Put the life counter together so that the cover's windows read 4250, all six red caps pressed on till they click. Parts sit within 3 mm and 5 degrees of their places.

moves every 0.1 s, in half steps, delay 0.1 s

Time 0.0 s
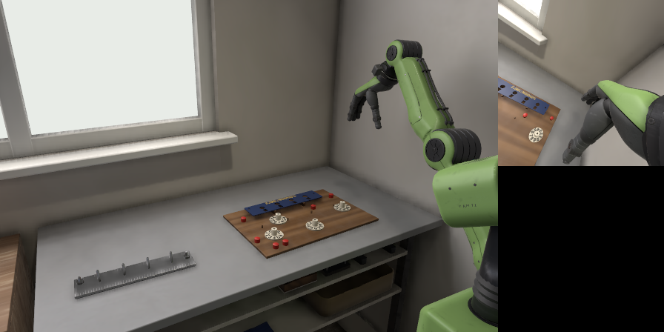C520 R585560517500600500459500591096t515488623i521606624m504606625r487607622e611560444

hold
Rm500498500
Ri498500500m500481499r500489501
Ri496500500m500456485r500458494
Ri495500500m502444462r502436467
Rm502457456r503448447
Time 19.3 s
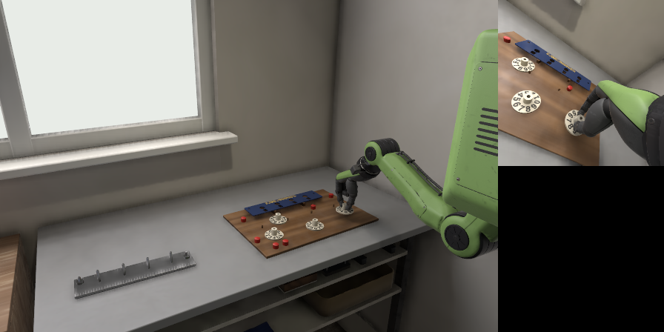C520 R569617499500600500459500591003t515535624i516562625m506544569r490540561e610593418

R461492555
R467502547500498500500
R477502534502498501500
R489502517m500500499r500501499
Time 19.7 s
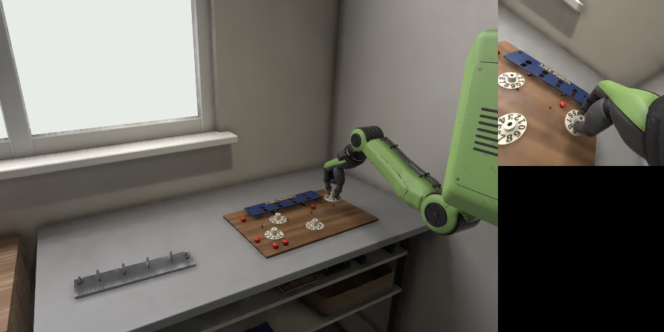C520 R562615509500600499457501590003t515535624i516562625m506544568r490541560e605587426

hold
hold
hold
hold
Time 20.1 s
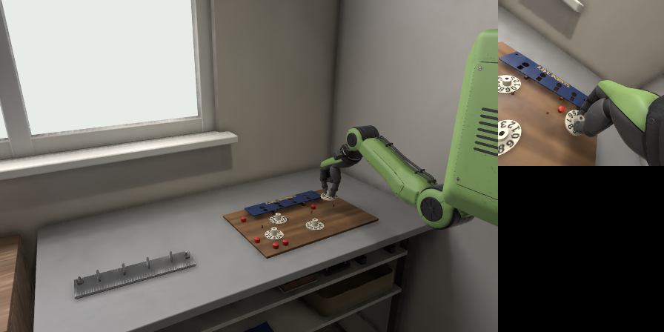C520 R561615511500600500456500590003t515535624i516562625m506544567r490542559e604586427

B501500505
B503500513
B506500524
R497500501 B508500533
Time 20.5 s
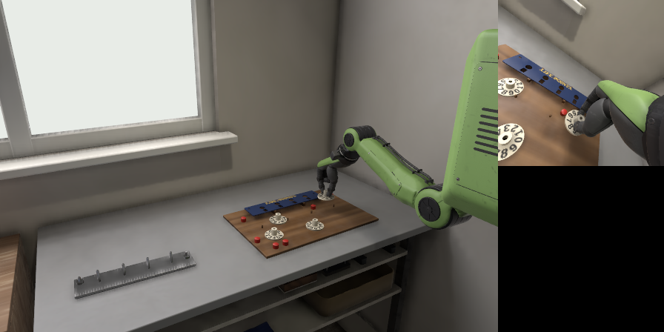C520 R555615510500600500453500588003t515535624i516562625m506544567r490542559e601586428

B510500542
B512501550
R498500499 B513501558
B515501564
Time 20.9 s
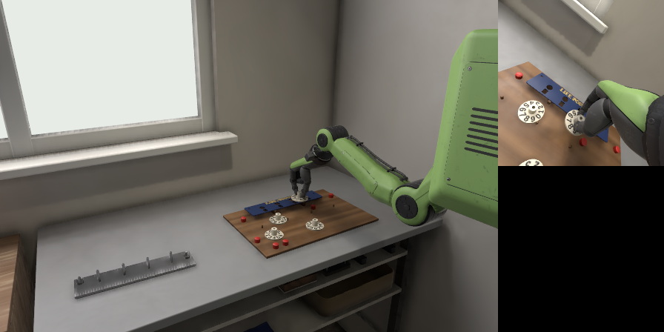C520 R530615507500600500441500581003t515535624i516562625m506544567r490542559e587586432

B517501570
R498500499 B518501575
B519501580
B519502582
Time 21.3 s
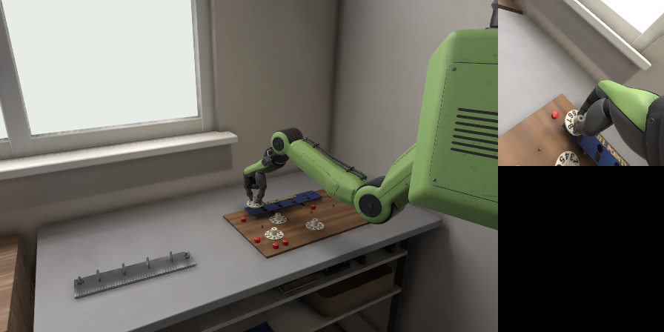C520 R493615496500600500425500566003t515535624i516562625m506544567r490542559e566586435

B520502584
B520502583
R498498499500498500500 B520502581
B519502580
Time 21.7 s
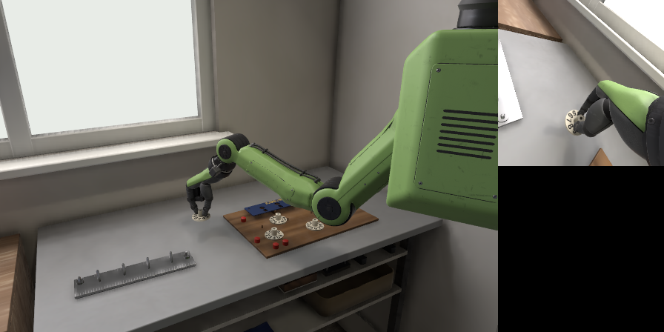C520 R460615477500600500412500548003t515535624i516562625m506544567r490542559e547586434

R501498498500500500500 B518502577
B517502573
B516501568
R500500500 B515501561
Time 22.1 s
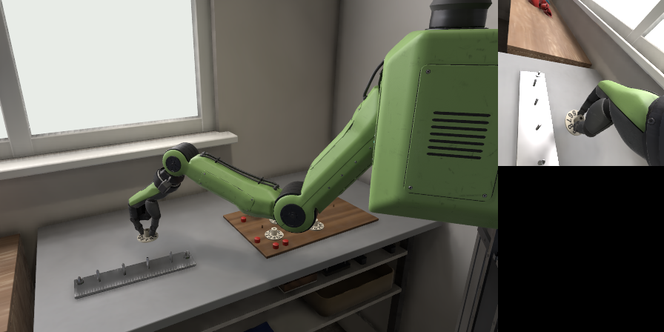C520 R428615447500600500403500525003t515535624i516562625m506544567r490542559e520586425

B513501555
B511501548
B509501539
R502498501 B507501529
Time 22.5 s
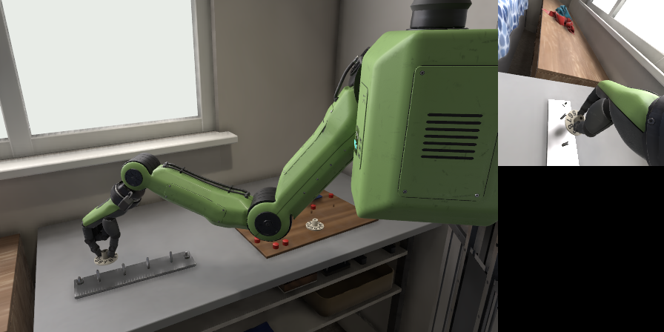C520 R413615426500600500401500511003t515535624i516562625m506544567r490542559e507586418

B505501520
R502500501 B502501510
R504500502
hold
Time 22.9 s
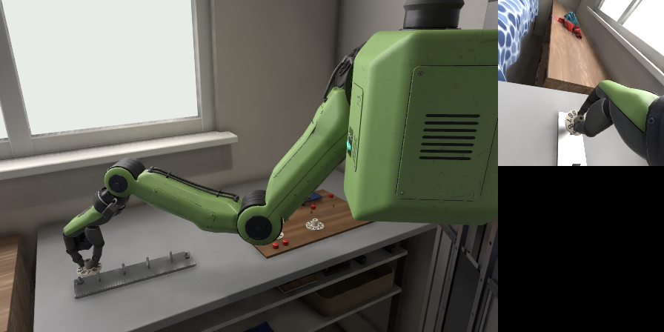C520 R410615421500600500400500507003t515535624i516562625m506544567r490542559e504586416

hold
R498500499
hold
hold
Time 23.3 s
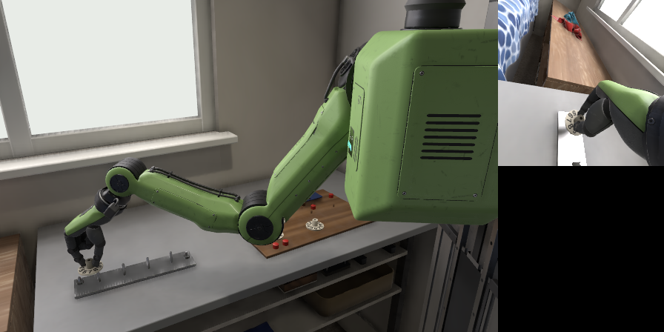C520 R410615421500600500400500507003t515535624i516562625m506544567r490542559e504586416

hold
B500500500
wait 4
R506500516500506500500
R510500528500510500500
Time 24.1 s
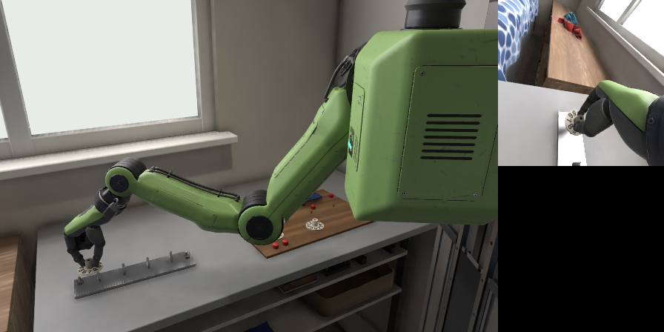C520 R411615422500600500400500509003t515535624i516562625m506544567r490542559e505586417

R510502524
hold
R499500502
hold
